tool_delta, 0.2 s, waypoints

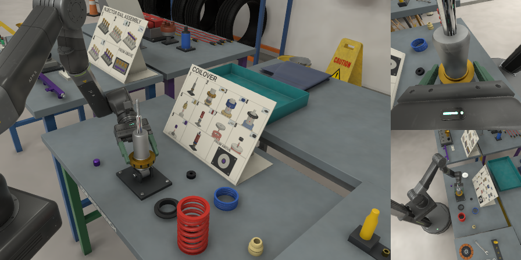R -158 623 848, 40 50 -77, -89 0 -46, 85. Base. Camera 724, 1 52 85, 100 -2 0

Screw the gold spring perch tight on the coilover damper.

R501500500479500513485 B500500500
